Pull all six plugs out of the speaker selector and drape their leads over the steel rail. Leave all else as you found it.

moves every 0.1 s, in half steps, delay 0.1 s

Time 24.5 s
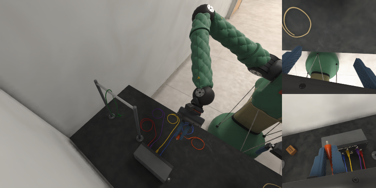C552 R534644303447555435422500563013e589582460 L637669280500600500435500576110e738631207

R495372513487500510500
R493372512487500512500e514488519
R488372513487500512500
R484374513487500510500
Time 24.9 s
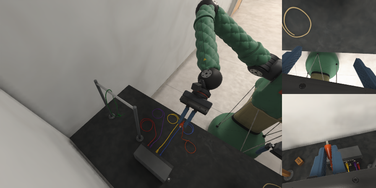C552 R533619306444545430422500563013e594577467 L637669280500600500435500576110e738631207

R480374511487500510500
R477374510487500510500
R472376510487500510500
R472374510487500512500e504488489
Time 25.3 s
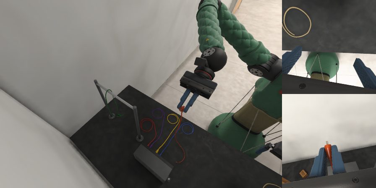C552 R528594309441534427422500563013e598573471 L637669280500600500435500576110e738631207

R470378510487500512500e500490483
R467378506487500512500e501488477
R462378502485500511500e498486467
R452388491486502509500e492486449
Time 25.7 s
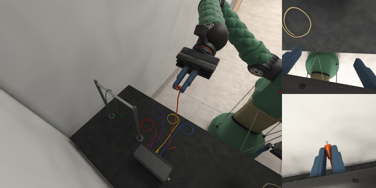C552 R521568311439523424422500562013e601570470 L637669280500600500435500576110e738631207

R436398477487502510500
R423426456493504508500
R412448445495504507500
R403466442496504505500
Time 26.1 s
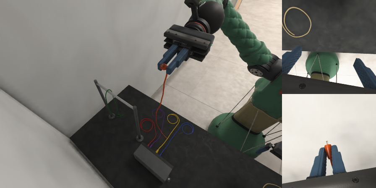C552 R508548306437513423423500563013e600567459 L637669280500600500435500576110e738631207

R397478450494504504500
R393490476493504501500
R389498507493504497500
R392508543491502494500
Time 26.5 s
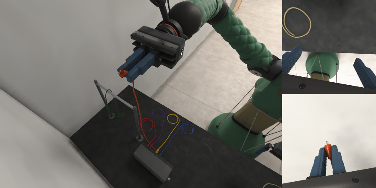C552 R486543296435510424424501565013e592570440 L637669280500600500435500576110e737631207

R401516564492502493500
R409520578492502493500
R416518576492502493500
R415518578492502493500
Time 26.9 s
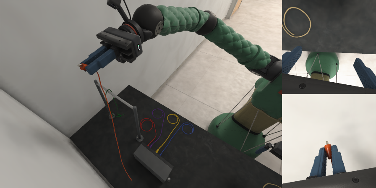C552 R464547308435509425425509566013e583584437 L637669281500600500435500576110e738630207

R417518577492500493500
R419520579492500493500
R428522583492502493500
R456524592490504487500
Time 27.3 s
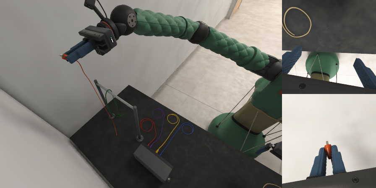C552 R445551324435509424426517565013e577595434 L637669280500600500435500576110e738631207

R489524603484504481500
R531522605482504475500
R563524596481504471500
R580526590482504469500
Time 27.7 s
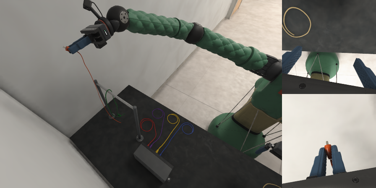C552 R441558345434510425431533565013e577600450 L637669281500600500435500576110e738630207

R581528584483504472500
R579534583483504472500
R576542584480504468500
R573554581481502467500
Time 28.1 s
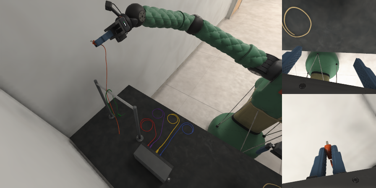C552 R456565363434513426442554561013e585603479 L637669280500600500435500576110e738631207

R567564574479504466500
R557572562481506467500e521562571
R545578548484508465500
R533584537484510464500
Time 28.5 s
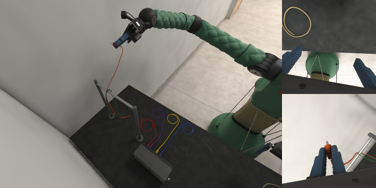C552 R469578379435517426460575553013e592614500 L637669281500600500435500576110e738631207

R526588528486510464500
R518594520488512465500
R513604516487512462500
R507606509486512464500
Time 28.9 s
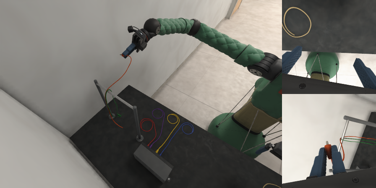C552 R474598386434526429485587546013e596623509 L637669280500600500435500576110e738631206

R504612506486512464500
R503612499486512464500e493522497
R499610497487512462500e488518491
R497598492486512464500
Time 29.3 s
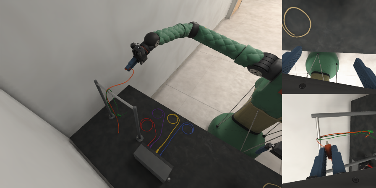C552 R474621387436536432513592537013e597630512 L637669280500600500435500576110e738631207

R494590487486512464500
R491586484487512467500
R487590478489512468500
R481598471492514471500
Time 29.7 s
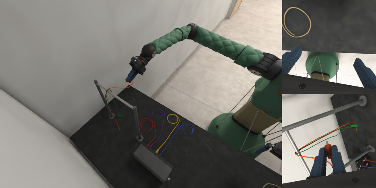C552 R472642385441545433539589526013e595631510 L637669280500600500435500576110e738631207

R474604462495514474500
R469602455498514478500e453474423
R465598447496512477500e448478410
R463590442496514477500e447472397
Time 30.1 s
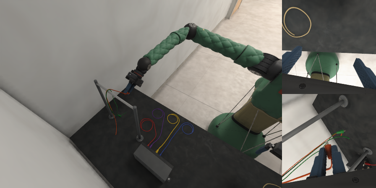C552 R466664377444553436557580517013e589626500 L637669280500600500435500576110e738631207

R462578444496514479500e449472391
R470560451499512482500
R478544463499508487500
R490520481
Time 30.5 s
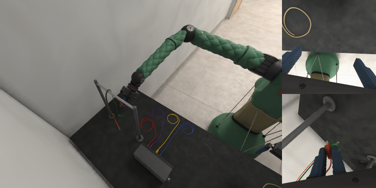C552 R458682366448560440571570509013e580621482 L637669280500600500435500576110e738631207

hold
R504494500500500500500
hold
hold
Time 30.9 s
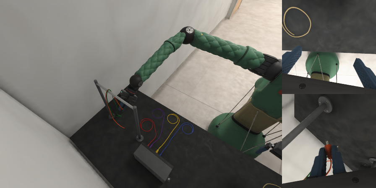C552 R456685363449562440573568508013e578621478 L637669281500600500435500576110e738631207

R504494501500500500516
R504494501
hold
hold
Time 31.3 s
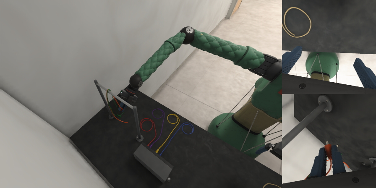C552 R456685363449562440573568508014e578621478 L637669280500600500435500576110e738631207

R506494500
R514482512503496503500e501490496
R528466526508492507500e513480516
R553450530511486511500e521480534
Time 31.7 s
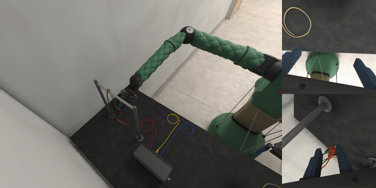C552 R457684364449562440573568509029e579620479 L637669280500600500435500576110e738631207

R575448522514482514500
R579460502522470522500
R572480475529458529500
R570500449534452533500
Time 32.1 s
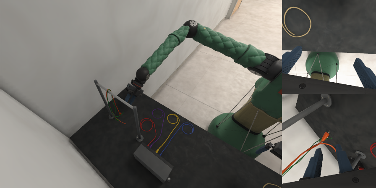C552 R470675368450562440562574526029e585616490 L637669281500600500435500576110e738631206

R578506430534452533500
R584506424532456532500
R589504424532456534500
R588504425532454532500
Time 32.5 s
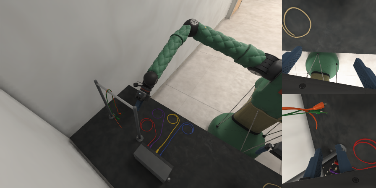C552 R485677355456566439529575560029e585612487 L637669280500600500435500576110e738631207

R589508424534454533500
R587508423532454532500e485466436
R584506424532454532500e484466431
R587508423532454532500e486462423
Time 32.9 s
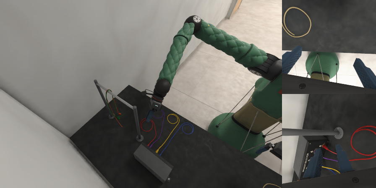C552 R502679339459570442490560579029e584604479 L637669280500600500435500576110e738631207

R582508425532456532500
R569510431532454532500
R548510440532454532500
R521522437529458529500e479494412
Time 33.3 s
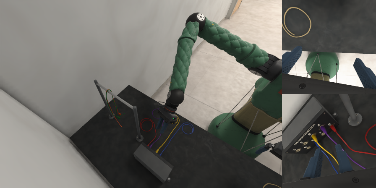C552 R518681323460574445451533580029e583594464 L637669280500600500435500576110e738631207

R501532427527462528500e473506394
R484534438523470524500
R481524456517476517500
R487510480509486510500
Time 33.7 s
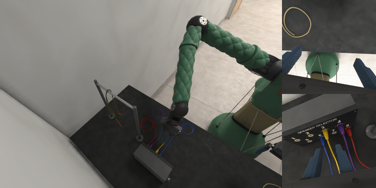C552 R519688310460576449426506567029e580593447 L637669280500600500435500576110e738631207

hold
R502494501
hold
hold
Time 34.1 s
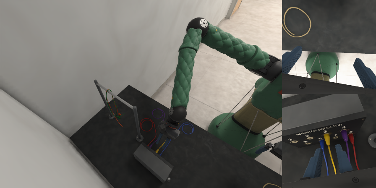C552 R517690307460577450422500563029e579593443 L637669281500600500435500576110e738630207

hold
hold
hold
R494508489
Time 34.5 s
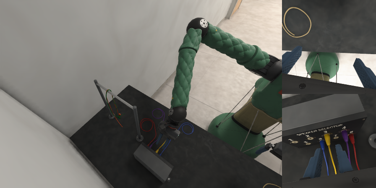C552 R517690307460577450422500563029e579593443 L637669280500600500435500576110e738631207

R486520477
R481528471
R481526473
R486516481
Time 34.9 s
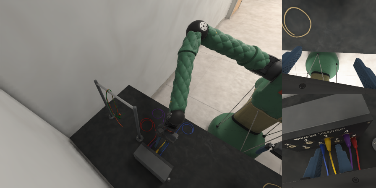C552 R514694303460577450422500563029e577595438 L637669280500600500435500576110e738631207

R494508489
R498500495
hold
R503498499
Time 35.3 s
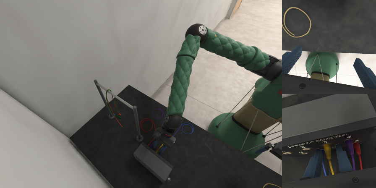C552 R511697300460577450422500563029e576597434 L637669280500600500435500576110e738630207

R503498499500500500471
hold
hold
hold
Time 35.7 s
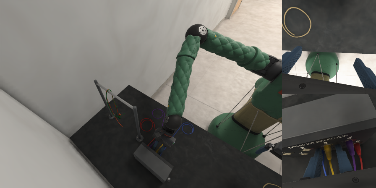C552 R511697300460577450422500563020e576597433 L637669280500600500435500576110e738631207

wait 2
R503496503
R506496507
R509496510
R513496516
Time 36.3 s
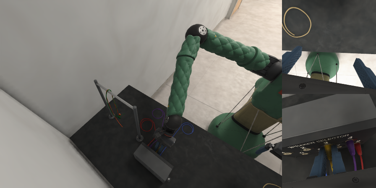C552 R511697300460577450422501562013e576597434 L637669280500600500435500576110e738631207

R518496520
R521496523
R520496521
R514496514
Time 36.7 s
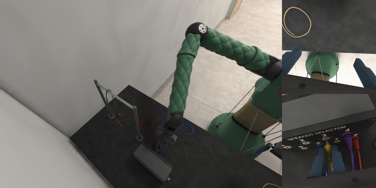C552 R514697304460577450422500563013e577596437 L637669281500600500435500576110e738630207

hold
hold
hold
hold
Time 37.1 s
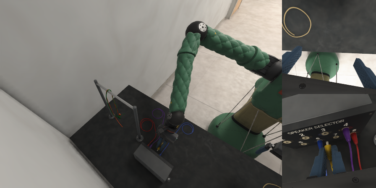C552 R515697305460577450422500563013e577596439 L637669280500600500435500576110e738631207

hold
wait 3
R507468505497500503500
R512438509493500506500
R514408514490500509500
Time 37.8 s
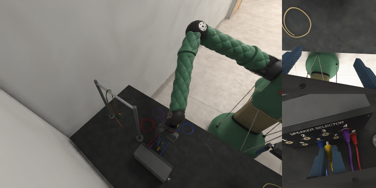C552 R516693306459575449422500563013e577595440 L637669280500600500435500576110e738631207

R517394516489500511500
R517380517487500512500
R519380518485500511500
R516382519485500511500
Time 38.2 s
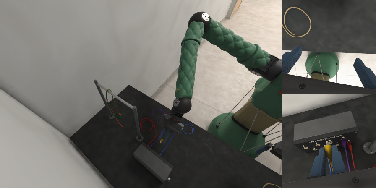C552 R519671309454567442422500563013e582589452 L637669280500600500435500576110e738631207

R516378519487500512500e517488543
R515378517487500510500e517488537
R512376513487500512500e518488531
R508376512485500511500
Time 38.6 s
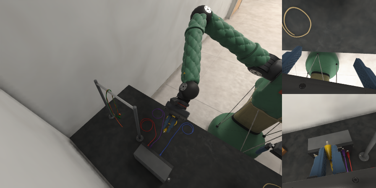C552 R521647313449557436422500563013e588586464 L637669280500600500435500576110e738630207

R506376511485500511500
R503374510487500512500
R501374509487500512500
R497374507487500512500
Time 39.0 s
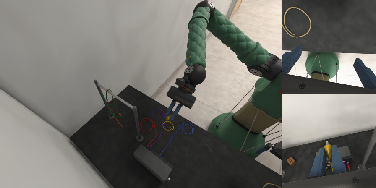C552 R522622315445547431422500563013e593582472 L637669280500600500435500576110e738631207

R493376506487500510500e509486499
R492376503487500510500
R488376502487502510500
R487374501487500512500
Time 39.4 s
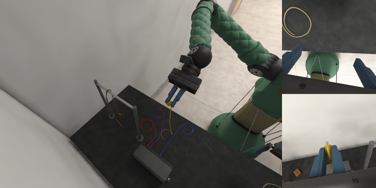C552 R519597316442536427422500563013e597579475 L637669280500600500435500576110e738631207

R486374498487500512500
R486374498487500512500
R484376498487500510500
R476380490485500511500e494484461
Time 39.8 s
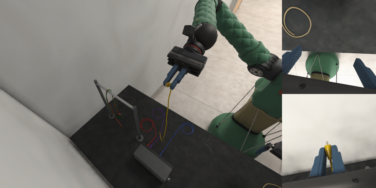C552 R516571316439525425422500563013e600573474 L637669280500600500435500576110e738631207

R463386479484502513500e487486445
R448404462487502510500
R438424445493502506500
R428446432496504505500
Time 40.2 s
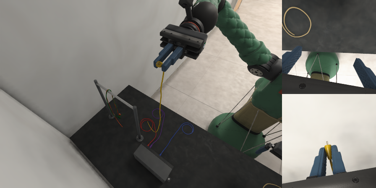C552 R506550311438514423422501563013e599569465 L637669280500600500435500576110e738631207

R419464429496504505500
R406478443494504504500
R397490467494504504500
R398502507492504499500
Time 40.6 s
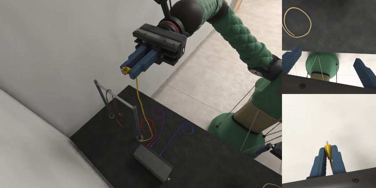C552 R487543298436511424424500565013e594569444 L637669280500600500435500576110e738631207

R400510540490504494500
R407514564490502492500
R414518575492502493500
R417518577494502493500
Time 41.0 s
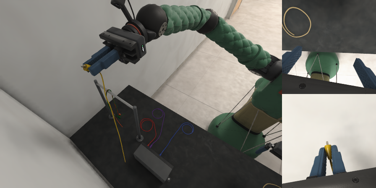C552 R466546306435509425425508566013e585580437 L637669281500600500435500576110e738630207

R419518573494500493500
R420518571492500493500
R421520574492502493500
R433520585493502491500
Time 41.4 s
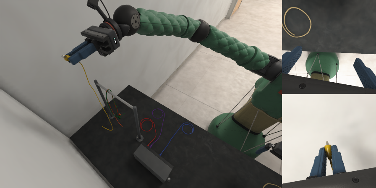C552 R448551322435509424426515565013e578592436 L637669280500600500435500576110e738630207

R454522594490502487500
R492524600486504481500
R530524596482506475500
R561522595481504473500
